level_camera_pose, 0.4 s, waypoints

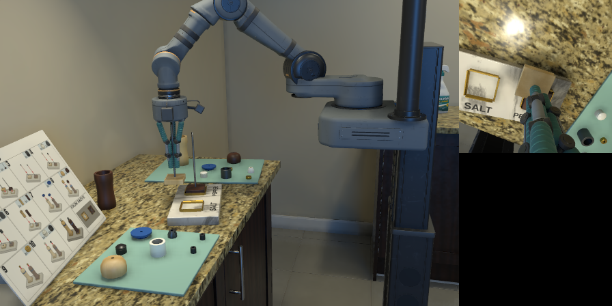R -180 384 1277, 0 100 1, -86 -1 50, 5. Base. Camera 512, -1 27 96, 100 4 0
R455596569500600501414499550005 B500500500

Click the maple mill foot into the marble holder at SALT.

R466598549500600500414500550000
